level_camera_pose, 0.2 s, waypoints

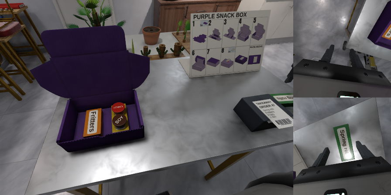R 615 356 392, 24 97 2, 7 0 -100, 84. L -386 275 94, 0 100 0, 96 0 29, 50. Base. Camera 437, 0 73 69, 100 0 0
R654589348524597502507500400084 L404569274500600500596500529050 B500500500

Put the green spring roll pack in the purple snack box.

R654600347524597501507499400077 L403569273500600500596500529050
